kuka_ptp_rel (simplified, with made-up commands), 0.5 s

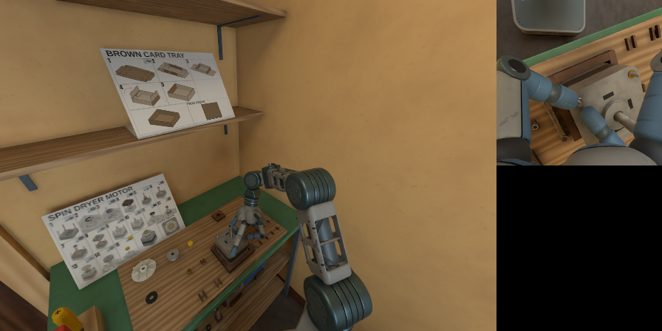R joints 62 -59 30 94 -46 68 -8, 468 -39 100, -28 28 -92, 69 72 1, 12, tips 0 -15 128, 124 0 138, 0 15 128, -124 0 138. Torso joints 584. Base. Camera 24 128 731, 80 -33 -50, -38 -92 0

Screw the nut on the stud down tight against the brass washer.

PTP_REL {A1 -0.29, A2 -0.96, A3 2.34, A4 -3.69, A5 -1.36, A6 3.77, A7 -4.68}
GRIP(11.9)
